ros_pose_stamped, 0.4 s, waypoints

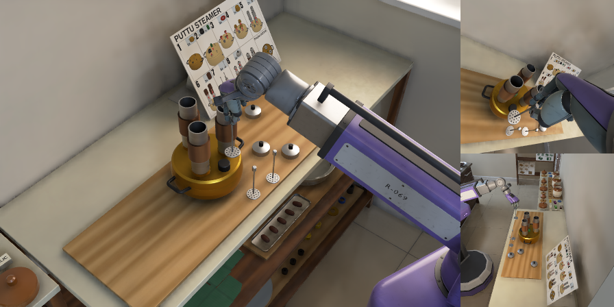R 620 245 329, 0 0 -100, 100 -8 0, 2, tips 15 38 121, 24 54 121, 6 58 123, -8 29 65, -17 31 57. Base. Camera -201 689 1148, 62 -33 -71, -48 -88 -1
pose: {position: {x: 0.6197, y: 0.2450, z: 0.3288}, orientation: {x: 0.736, y: 0.677, z: -0.001, w: 0.001}}
gripper: {position: 0.0025}
thumb: {thumb_x: 0.0155, thumb_y: 0.0384, thumb_z: 0.1214}
index: {index_x: 0.0237, index_y: 0.0541, index_z: 0.1210}
middle: {middle_x: 0.0056, middle_y: 0.0575, middle_z: 0.1229}
ring: {ring_x: -0.0079, ring_y: 0.0290, ring_z: 0.0647}
little: {little_x: -0.0169, little_y: 0.0305, little_z: 0.0570}
base: {forward: 0.0000, left: 0.0000, turn_left: 0.000}

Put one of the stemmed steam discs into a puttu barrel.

pose: {position: {x: 0.6564, y: 0.2705, z: 0.3988}, orientation: {x: 0.732, y: 0.681, z: -0.003, w: 0.001}}
gripper: {position: 0.0000}
thumb: {thumb_x: 0.0144, thumb_y: 0.0415, thumb_z: 0.1206}
index: {index_x: 0.0230, index_y: 0.0547, index_z: 0.1210}
middle: {middle_x: 0.0058, middle_y: 0.0531, middle_z: 0.1219}
little: {little_x: -0.0159, little_y: 0.0305, little_z: 0.0600}
base: {forward: -0.0001, left: 0.0002, turn_left: 0.000}
